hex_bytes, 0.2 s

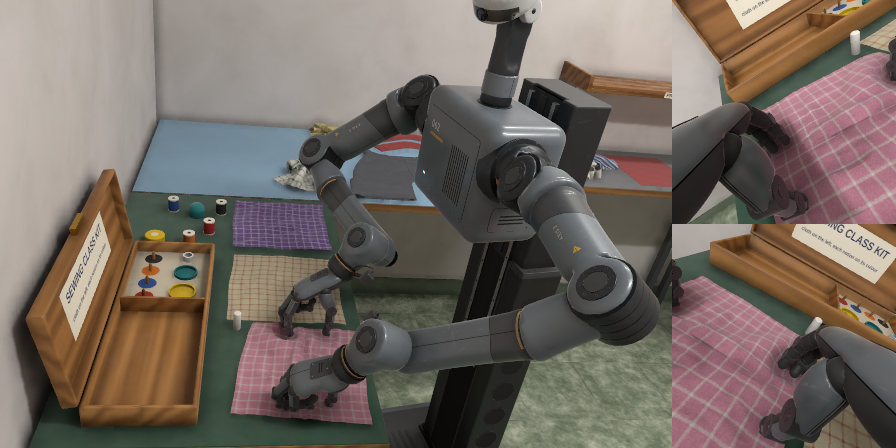R 36 802 981, 3 98 -20, -100 1 -6, 60, tips 17 8 124, 27 85 125, 6 85 125, -13 40 66. L 44 803 782, 2 98 20, 100 -2 3, 60, tips 17 -8 123, 27 -85 125, 6 -85 124, -13 -40 67. Camera 1625, 6 48 87, 99 -12 0

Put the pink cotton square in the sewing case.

7FF80080F8008008005FD8008008008008008008008008008008008008008008008008008005F4800800800800800800800800800800800800
